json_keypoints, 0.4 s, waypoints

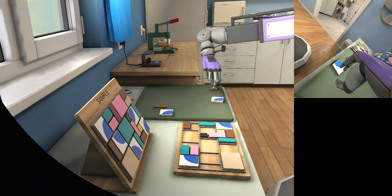R 575 -89 846, 0 1 -100, -17 99 1, 33, tips 15 24 122, 23 72 123, 6 72 123, -8 31 78, -18 32 70. Base. Camera 777 1093 1205, 9 -94 -33, -100 -8 -4
{"arm": {"points": [574.3, -90.8, 965.6, 579.4, -115.0, 845.3, 570.4, -63.0, 846.0], "thumb": [14.6, 24.0, 122.0], "index": [23.4, 71.9, 122.9], "middle": [6.0, 71.7, 123.1], "ring": [-8.5, 31.4, 78.0], "little": [-18.5, 32.3, 70.4]}, "base": [0.0, 0.0, 0.000]}

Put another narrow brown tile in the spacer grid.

{"arm": {"points": [552.5, -184.8, 948.1, 559.0, -210.0, 828.1, 546.6, -158.7, 828.2], "thumb": [14.8, 24.5, 122.0], "index": [23.4, 71.4, 122.9], "middle": [6.0, 71.2, 123.1], "ring": [-8.5, 31.2, 77.5], "little": [-18.1, 32.8, 70.7]}, "base": [-0.2, -0.2, 0.000]}
